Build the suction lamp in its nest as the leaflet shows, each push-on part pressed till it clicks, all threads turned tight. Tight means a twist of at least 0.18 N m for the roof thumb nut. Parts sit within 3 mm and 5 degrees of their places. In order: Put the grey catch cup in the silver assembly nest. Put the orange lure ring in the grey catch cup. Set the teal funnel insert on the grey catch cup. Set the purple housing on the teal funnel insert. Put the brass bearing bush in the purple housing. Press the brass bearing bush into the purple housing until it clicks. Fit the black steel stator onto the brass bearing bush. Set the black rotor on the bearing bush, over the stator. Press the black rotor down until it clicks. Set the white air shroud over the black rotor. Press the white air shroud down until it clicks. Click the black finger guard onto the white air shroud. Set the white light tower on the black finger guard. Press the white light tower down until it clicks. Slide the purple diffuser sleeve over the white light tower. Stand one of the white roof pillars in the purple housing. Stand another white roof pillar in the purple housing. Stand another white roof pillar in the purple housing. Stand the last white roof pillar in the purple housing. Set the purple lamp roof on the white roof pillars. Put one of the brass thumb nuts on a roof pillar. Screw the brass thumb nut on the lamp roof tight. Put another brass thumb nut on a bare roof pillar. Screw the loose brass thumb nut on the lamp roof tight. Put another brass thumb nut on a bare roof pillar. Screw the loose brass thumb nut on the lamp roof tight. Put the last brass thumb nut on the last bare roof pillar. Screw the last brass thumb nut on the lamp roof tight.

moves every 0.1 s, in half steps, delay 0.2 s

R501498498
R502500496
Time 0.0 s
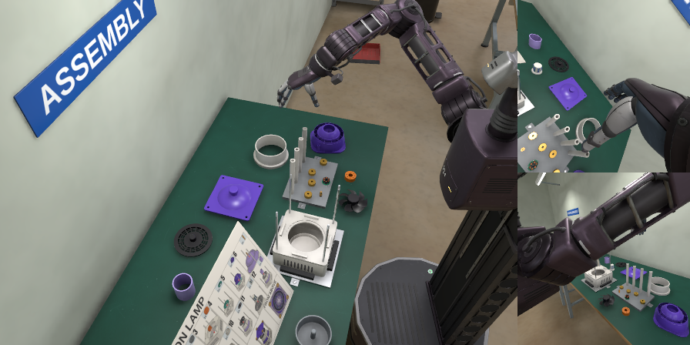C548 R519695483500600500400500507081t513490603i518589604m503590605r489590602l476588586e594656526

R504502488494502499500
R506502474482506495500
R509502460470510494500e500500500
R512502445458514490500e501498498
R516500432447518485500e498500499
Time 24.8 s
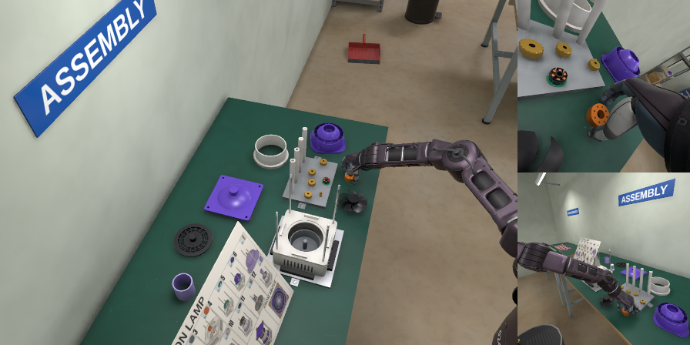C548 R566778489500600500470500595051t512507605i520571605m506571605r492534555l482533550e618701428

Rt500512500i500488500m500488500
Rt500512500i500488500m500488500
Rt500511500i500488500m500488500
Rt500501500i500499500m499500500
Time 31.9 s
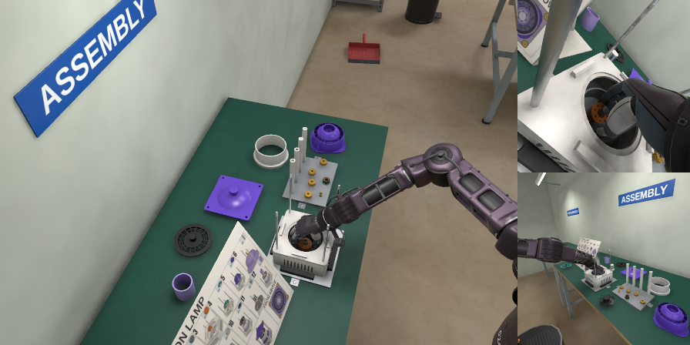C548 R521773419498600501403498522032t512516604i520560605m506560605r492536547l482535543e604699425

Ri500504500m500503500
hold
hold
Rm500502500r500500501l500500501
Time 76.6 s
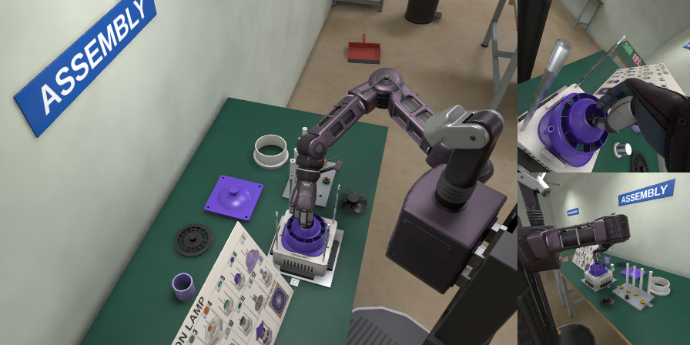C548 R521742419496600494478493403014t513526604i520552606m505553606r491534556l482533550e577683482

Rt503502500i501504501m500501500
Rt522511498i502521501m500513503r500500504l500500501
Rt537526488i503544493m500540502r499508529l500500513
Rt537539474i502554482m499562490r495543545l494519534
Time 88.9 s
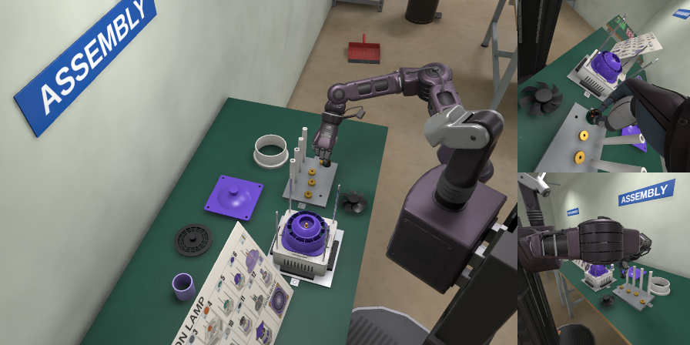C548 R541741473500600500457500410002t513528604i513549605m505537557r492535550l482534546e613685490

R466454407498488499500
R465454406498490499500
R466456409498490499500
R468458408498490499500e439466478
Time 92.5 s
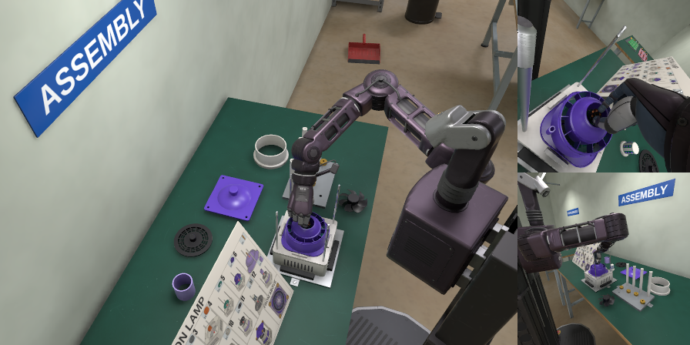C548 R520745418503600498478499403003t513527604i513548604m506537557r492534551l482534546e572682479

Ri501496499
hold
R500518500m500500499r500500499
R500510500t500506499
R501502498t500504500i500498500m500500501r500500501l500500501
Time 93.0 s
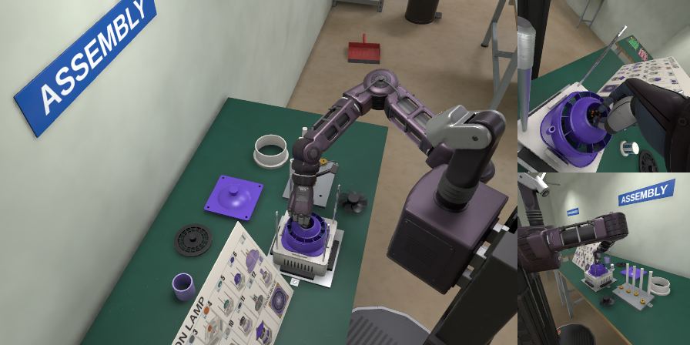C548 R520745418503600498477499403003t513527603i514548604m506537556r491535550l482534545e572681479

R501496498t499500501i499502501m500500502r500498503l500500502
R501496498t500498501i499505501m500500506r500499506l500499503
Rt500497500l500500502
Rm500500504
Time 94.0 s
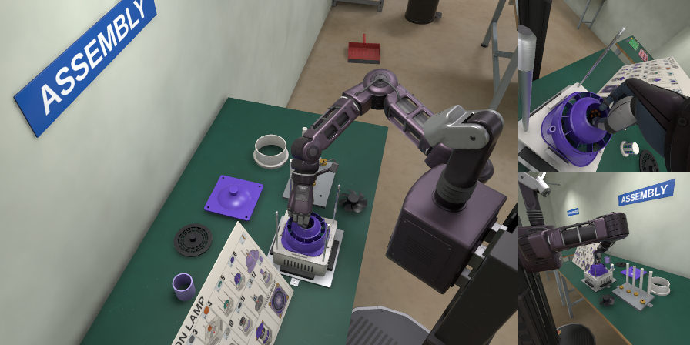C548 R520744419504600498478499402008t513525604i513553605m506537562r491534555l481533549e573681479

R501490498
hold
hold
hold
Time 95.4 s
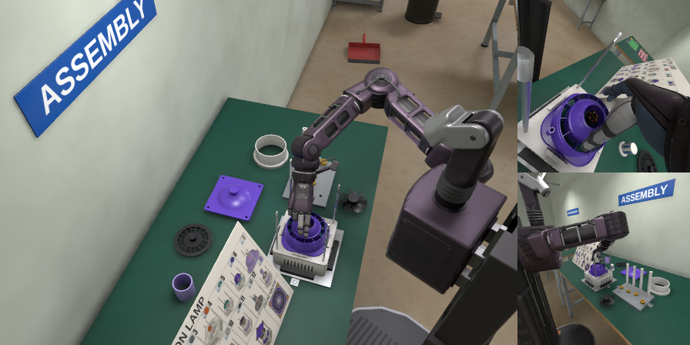C548 R521743418504600498478499402081t513490603i519589604m505585606r492534556l482533549e573680479

R499474497m500487500
R501450498t500514501i500488500m500488500e508468497
R503420499t500511500i500491500m500493500e515452496
R509402505500502500500t500504500i500499500m500497500r500500499e526446497
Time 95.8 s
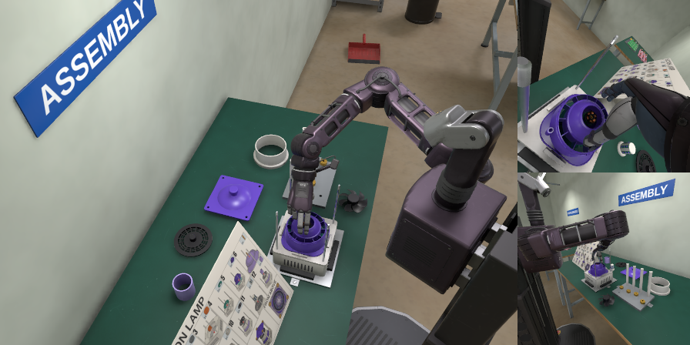C548 R520740419504600498478499402069t513498605i520579606m505580605r492534556l482533549e573679479

R521402515500504500500t500504500i500497500m500496500r500499500
R539414533500506500500t500503500i500499500m500498500r500500499
R557436551502510501500t500507500i500496500m500497500r500500498l500500499
R569462564502512501500t500501500i500499500m500499500r500501500l500500501e600488528
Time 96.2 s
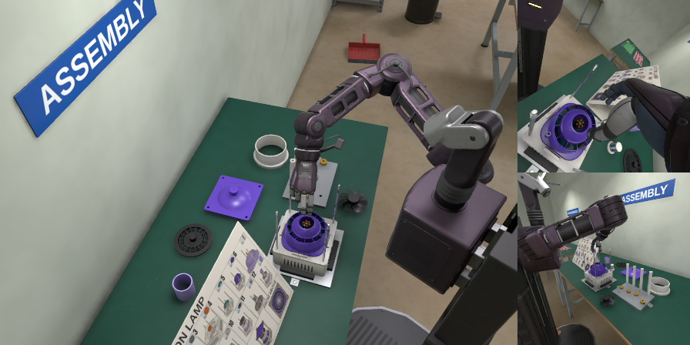C548 R522721420503600498476499403054t513507605i520573606m505573605r492534555l482533549e579669479

R577482570502512501500t500505500i500497500m500496500r500500499l500499500e610502526
R577498570502512501500t500498500i500499500m500499500r500500501l500500501e610516522
R577506573502514501500e611524516
R576514572502514501500e610532509
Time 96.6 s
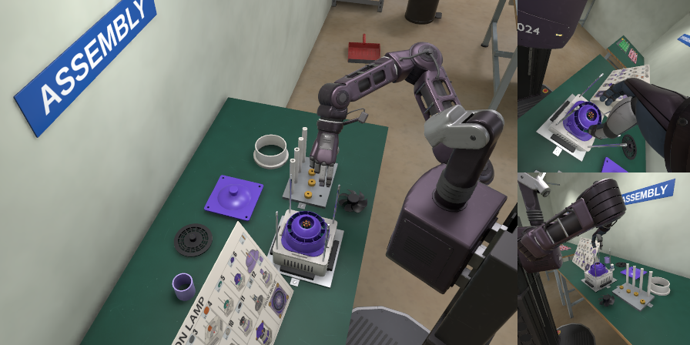C548 R537711434502600499468499405046t513511605i520570606m505570605r492534555l482533550e600666485

R574524571502514501500e606540502
R569542564503512499500e596546497
R558564554503510499500e575550493
R541584539e556548495
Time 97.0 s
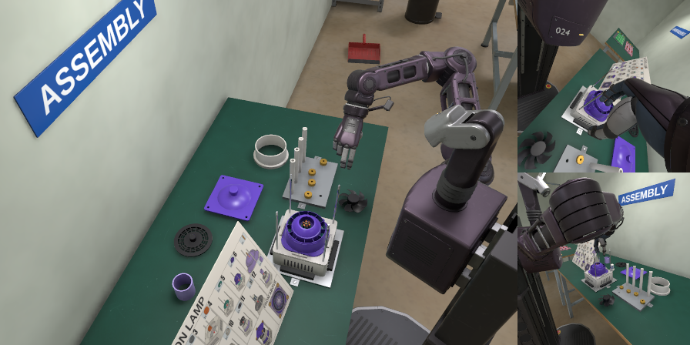C548 R553714450500600499459499409047t513510605i520569606m505570605r492534555l482533550e625673486

R524598523500504500500e530544497
R509604509e513538502
R502606501e497536505
R500606500503500499500e487532507
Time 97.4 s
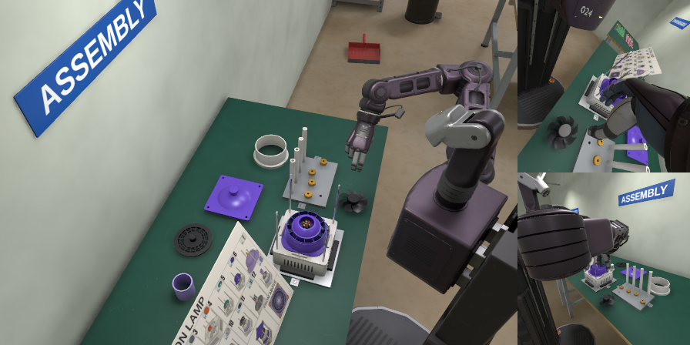C548 R563731459500600499454499411048t513509605i520569606m505570605r492534555l482533550e637683485

R498604499e485532508
R499586497e481528506
R499560497
R499534497
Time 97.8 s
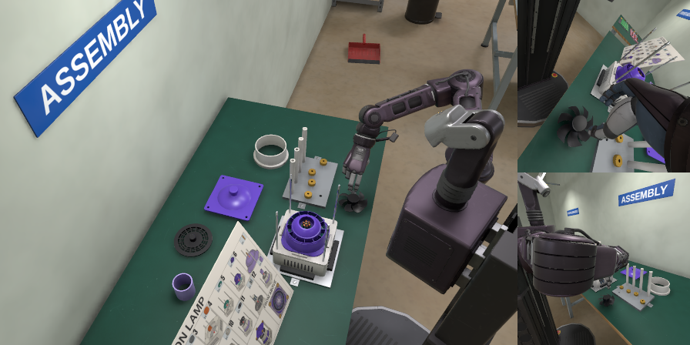C548 R564755459500600500453500411048t513509605i520569606m505570605r492534555l482533550e634691487

R501514498
hold
hold
hold
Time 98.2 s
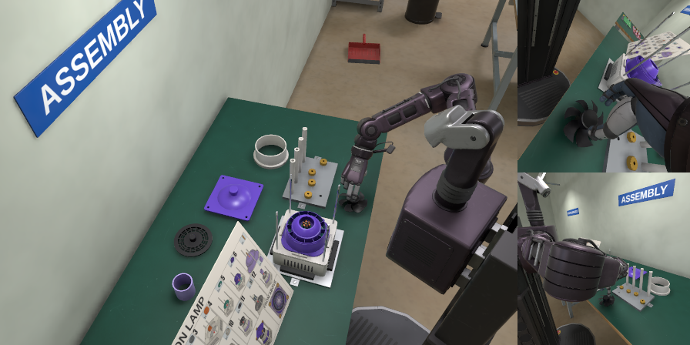C548 R564764459500600500453500411048t513509605i520569606m505570605r492534555l482533550e632694488

R498508499
R498520499
R498528499
R498530499
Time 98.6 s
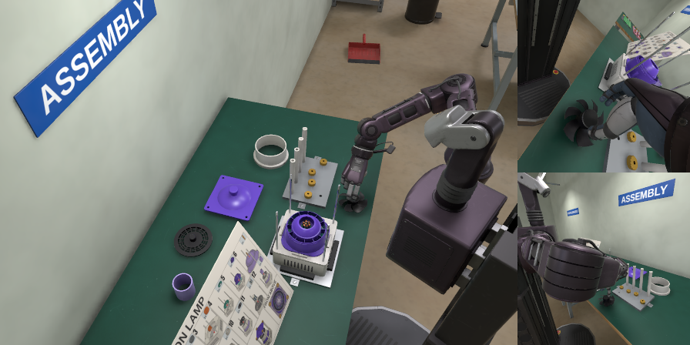C548 R564764459500600500453500412048t513509605i520569606m505570605r492534555l482533550e632694488

R499526497
R499520497
R501512498
hold
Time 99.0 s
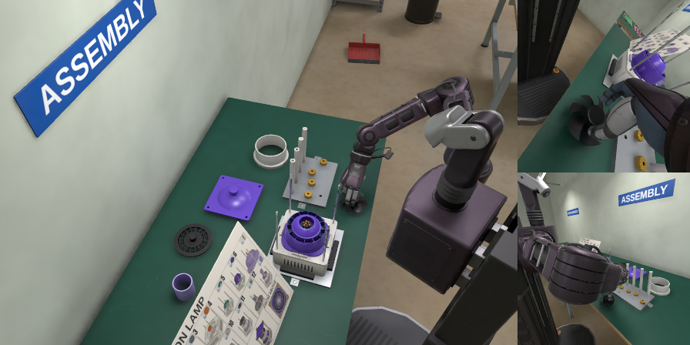C548 R564770459500600500453500411048t513509605i520569606m505570605r492534555l482533550e630697488

hold
Rt500505500i500495500m500494500
Rt500511500i500488500m500488500
R498500499t500511500i500488500m500488500
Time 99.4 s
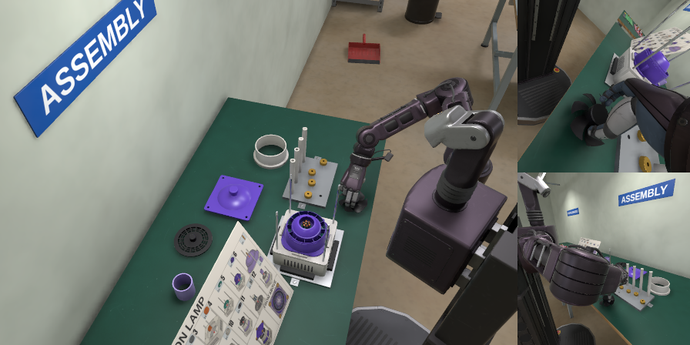C548 R564772459500600500453500412048t513509605i520569606m505570605r492534555l482533550e630698488

Rt500511500i500487500m500488500
Rt500502499i500498499m500500499
Rt501508498i499498499m500499499r500500499l500500499
Rt501514497i499497498m500498498r500500497l500500498
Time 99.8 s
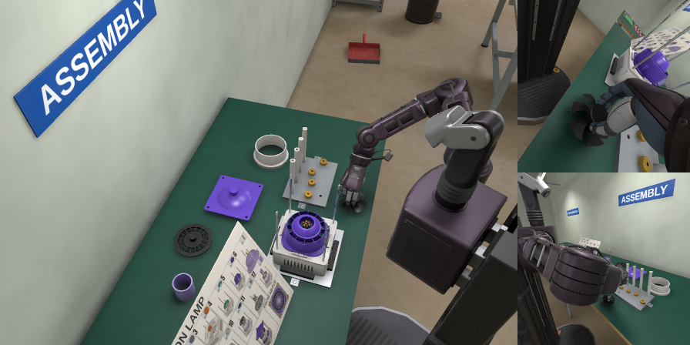C548 R564772459500600500453500412031t512515605i520559606m505559606r492534555l482533550e630697488

Rt501514497i499494498m500495498l501500498
Ri499492498m500493498l501501498
Rr500500498l501501498
R499498497r500500498
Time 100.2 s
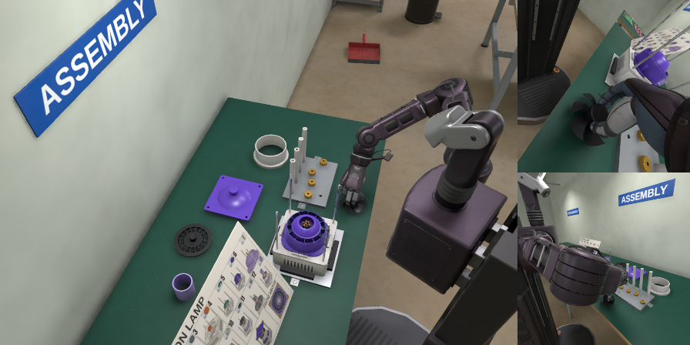C548 R564772460500600500453500412031t512517604i520560605m505561605r492534553l482533548e630698488

R499492497r500500498l500500498
R499484497
R499476497r500500498l500500498
R499470497
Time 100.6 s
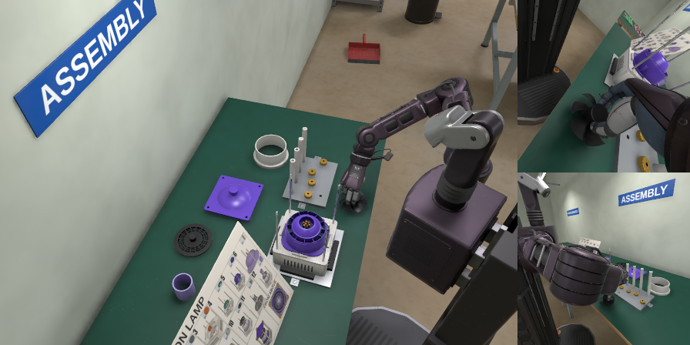C548 R564771459500600500453500412031t512517604i520560605m505560605r492534550l482534546e630697488

R501480498
Rr500501498l500501498
R498498499
hold
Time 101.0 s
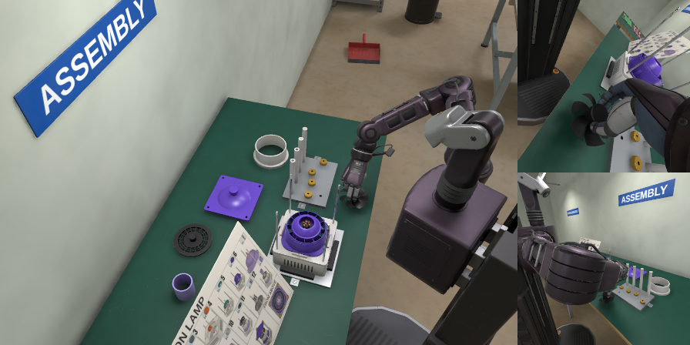C548 R564767459500600500453500412031t512517604i520560605m505560605r492534549l482534544e632696488

hold
Rr499501500
R499490497
R499476497
R501452498
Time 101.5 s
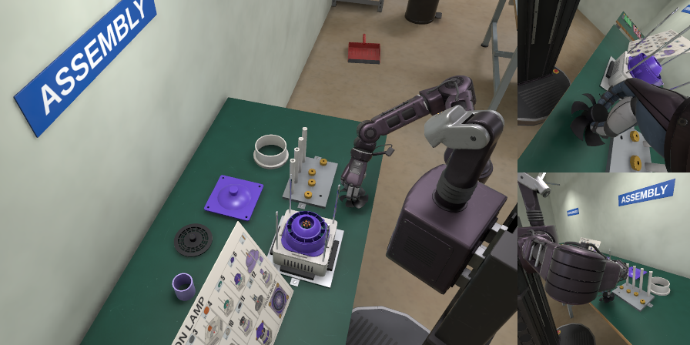C548 R564767459500600500453500412031t512517604i520560605m505560605r492535547l482535543e631696488

R501422498
R499404497e517462493
R499394497e515456492
R497394496
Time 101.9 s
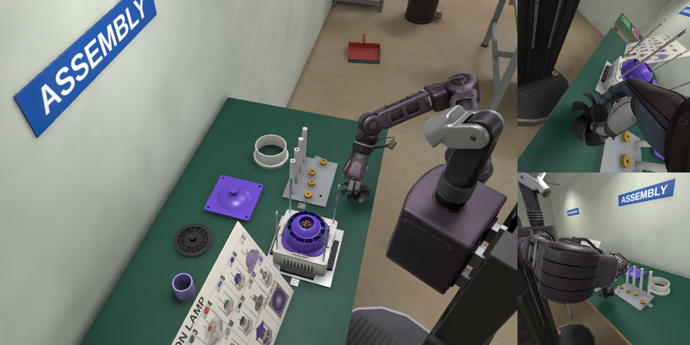C548 R564756460500600500453500412031t512517604i520560605m505560605r491536547l482535543e634692487

R497394496
R493396492
R482400482498504499500
R467408468498506499500e470454501
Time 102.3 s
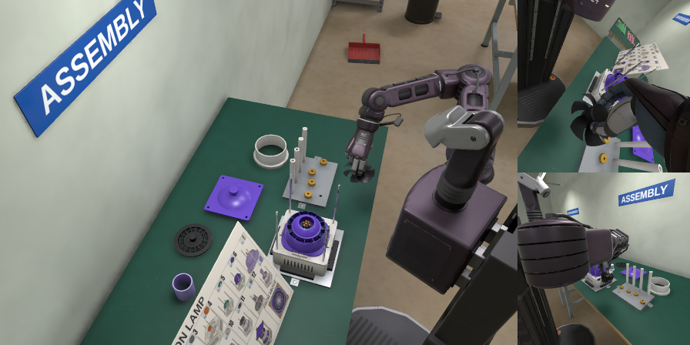C548 R563733459500600501453500412031t512517604i520560605m505560605r491536547l482535543e637684485

R454420454500508500500e453446501
R442436442500510500500e444446501
R433454433500512500500e434448498
R428468430500512500500e425450493
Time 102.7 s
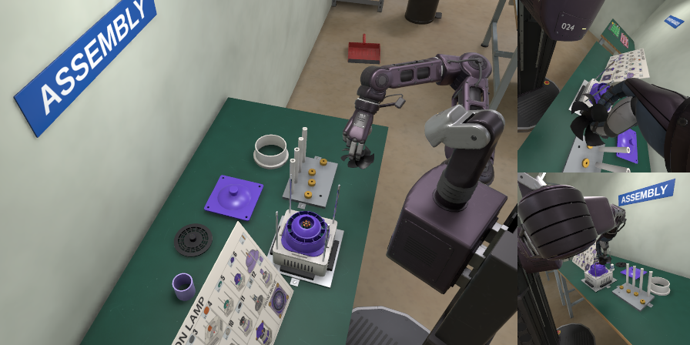C548 R557713453500600500450500413031t512517604i520560605m505560605r491536547l482535543e631674485

R425476426499512502500e420450486
R425482426499514502500
R426486425499514502500
R428502425501514503500
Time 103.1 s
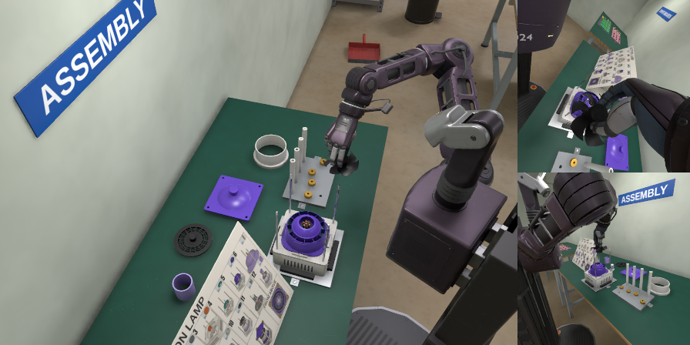C548 R542705439500600501442501418031t512517604i520560605m505560605r491536547l482535543e614663484

R430526431501512503500e415464464
R443556444499510502500e424480468
R461584462e435498478
R479598480499504502500e448512487
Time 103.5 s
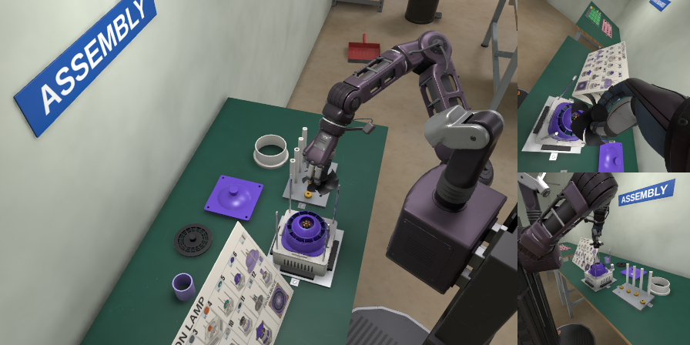C548 R527706424500600501435501424031t512517604i520560605m505560605r491536547l482535543e595654477

R493602492e455518491
R499588497
R501562498
R501536498
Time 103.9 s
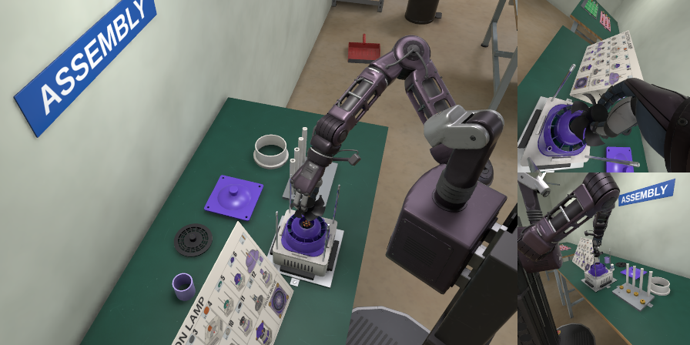C548 R521725418500600500432500427031t512517604i520560605m505560605r491536547l482535543e583655474

hold
Rt502513498
hold
R499500497
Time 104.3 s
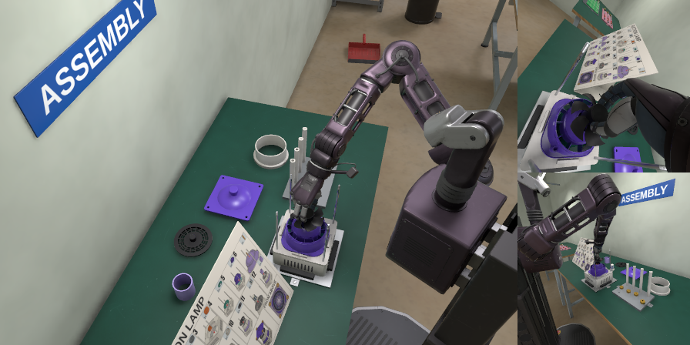C548 R521734418500600500432500427031t512517604i520560605m505560605r491536547l482535543e579657473

R499504497
R499510497
R500514500501500498500
R500516500
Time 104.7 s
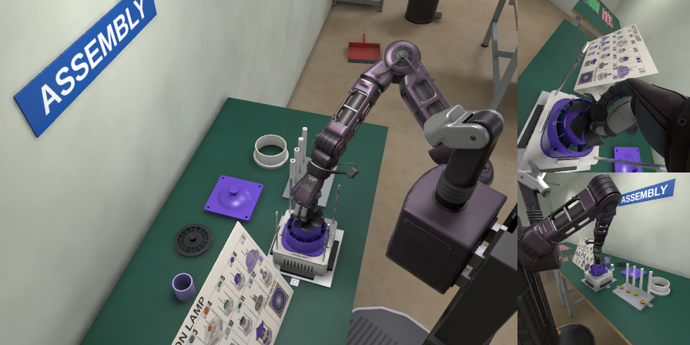C548 R521735418499600500432500427031t513517605i520560605m505560605r491536547l482535543e579657473

R500516500
R499512497
R499510497
R501508498
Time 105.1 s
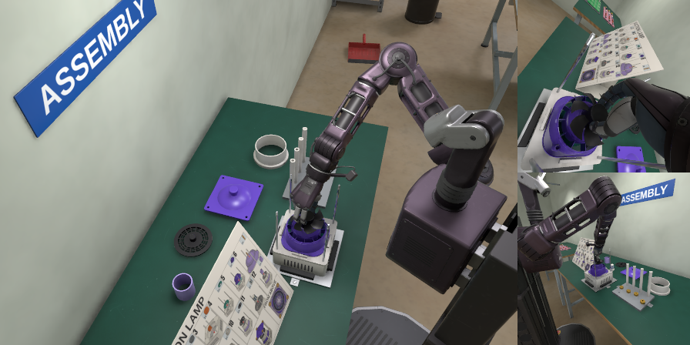C548 R521738419500600501432501427031t513517605i520560605m505560605r491536547l482535543e578658473

R501506498
hold
hold
Rt500510498i500495499m500496498
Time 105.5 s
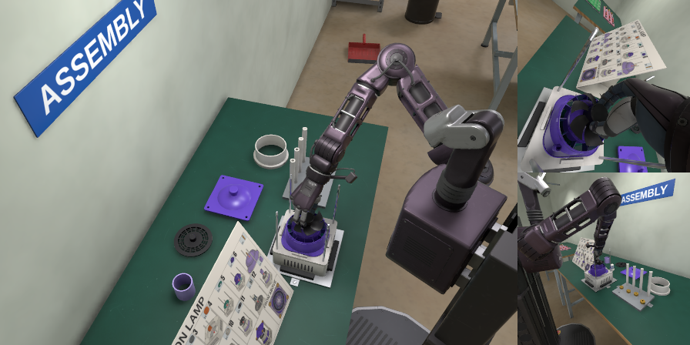C548 R521740419500600501432500427031t513517605i520560605m505560605r491536547l482535543e577658472

Rt500503500i500498500m500498500
R499500497t500499500i500501500m500501500
Rt500497500i500503500m500503500
Rt500495500i500505500m500505500
Rt500495500i500508500m500508500r500500501l500499503
Rt500497500m500505500r500499505
Ri500503500r500500504l501498505
Rr500499502l500500503
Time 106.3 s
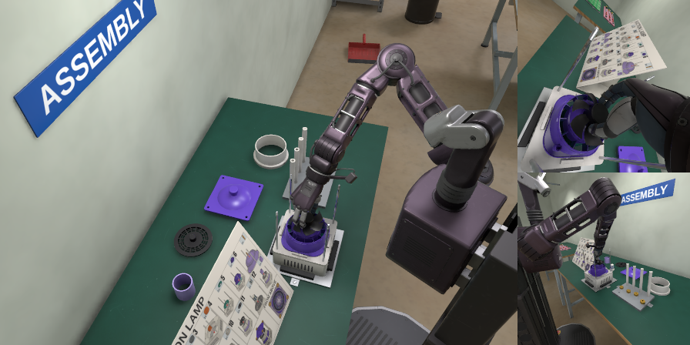C548 R521740419500600501432501427041t513511605i520565605m505565605r491536548l482535543e577658472

Rr500500502l500500502
Rt500501500l500500501
Rl500500501
Rr500500502l501500501
hold
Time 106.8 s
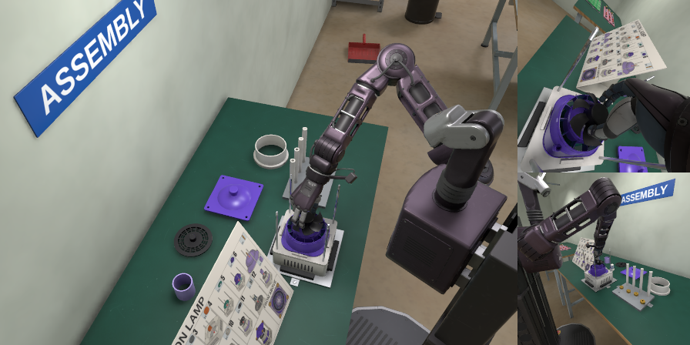C548 R521740419500600501432501427044t513511605i520568605m505568605r491535553l481534548e577658472

Rl501500501
Rr500500501
R499492497
R501484498t500506500i500494500m500494500r500499501l500499501
R500484500t500512500i500488500m500488500
R498486499t499512500i500488500m500488500
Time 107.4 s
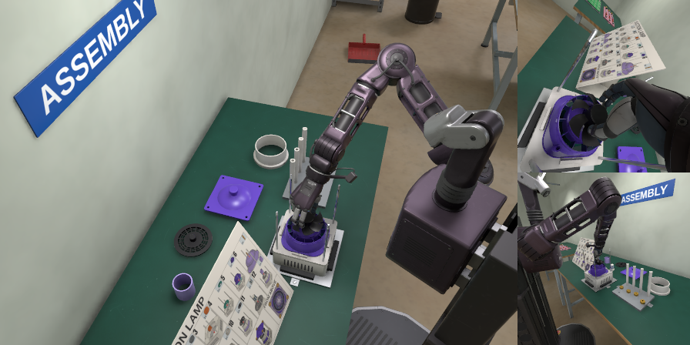C548 R521739419500600501432501427044t513511605i520568605m505568605r491535555l482533550e577658472

R498492499t500503499i500497500m500497500
Rt501515496i499493498m500493498r500500499l500500499
Rt500504500i500496500m500496500r501500500
Rt501516495i499491498m500492497r500500499
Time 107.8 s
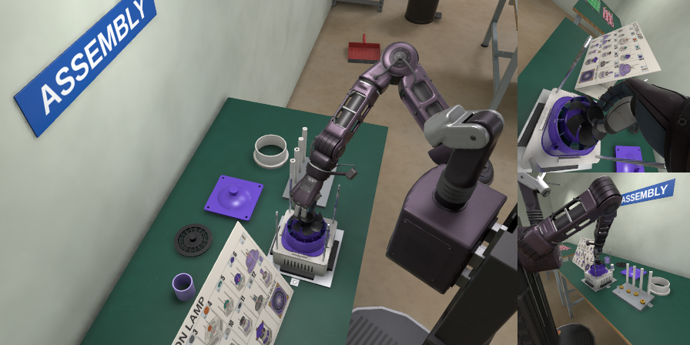C548 R521736419500600501432501427023t513522604i520557605m505557605r491534555l482533550e579658473

Rt499497501i500499501m500500501r500500501l501500500
Rt501512496i499494498m500494498r500500499l501500500
Rt500496501i500501500m500501501r500500501
R499504497t500494502i500503501m500502501e497498496
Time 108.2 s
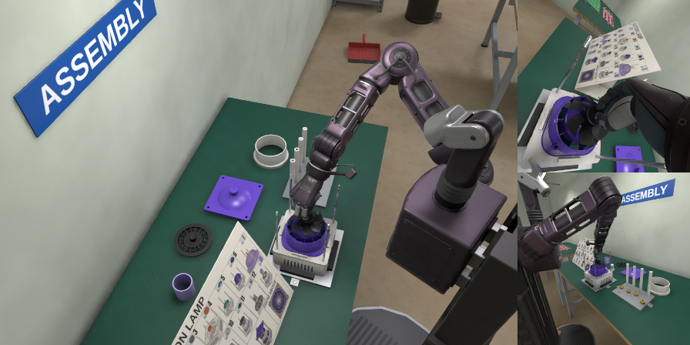C548 R521736419500600501432501427006t513532602i520550605m505551604r492534555l482533550e579658474

R499510497e495500497
R499514497t499494502e493502496
R501518498500500500500e491502495
R500524500i501503501e488504496
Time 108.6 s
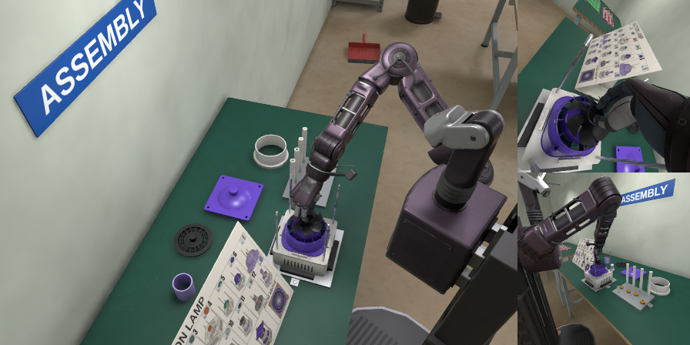C548 R521737419500600501432500427010t513529604i519551605m505552605r492534556l482533550e578658473

R499530502t500496501e487506495
Rm501501501e488506496
Rt500496501i501504501m501502501
Ri501505502
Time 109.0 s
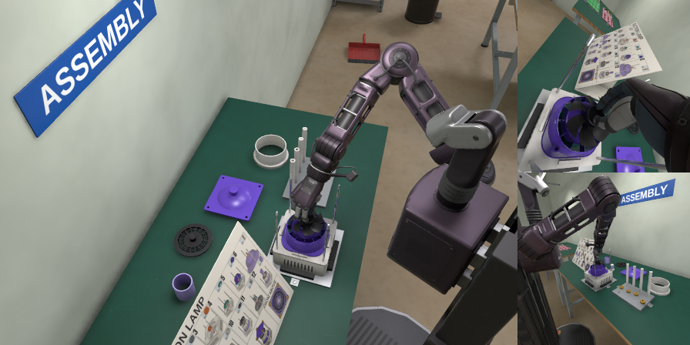C548 R521737418499600500432499427011t513528604i519550604m505551604r492534556l482533550e577657473

R499528502t499496502i501506502m500503502
Rt500503500i500501500m500499500r500500499
Rt501511497i499496499m499495498r500500498l500501498
Rt502517494i499493498m499492497r500500497l500500498
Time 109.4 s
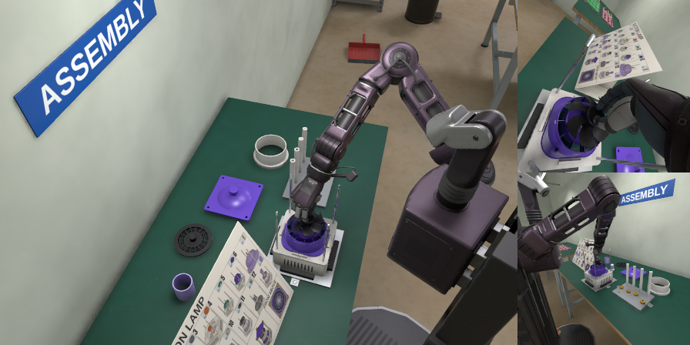C548 R521737418499600501432500427011t513527604i519550605m505551604r492534556l482533550e577657472

Rt502512496i499495499m500495498
R499514506t501505499i500499501m500499500r500500498l501500498
R502496510t500499501i501503502m500503501r500500498
R501462507t499489504i501508503m500508503r500500499l501500500
